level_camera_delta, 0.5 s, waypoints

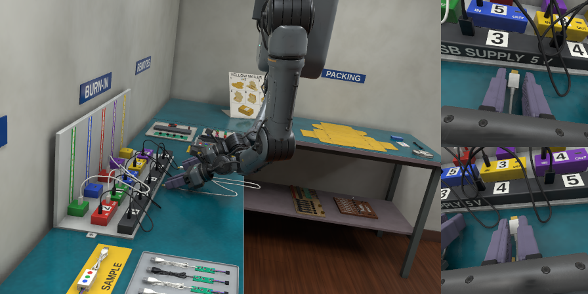R -51 567 1523, -86 50 -6, -7 0 100, 15. L -95 595 1394, -86 50 12, 13 0 99, 27. Base. Camera 605, 4 30 95, 99 -14 0

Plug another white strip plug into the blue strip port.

R500500500500500500485 L500501500500500500473 B500500500
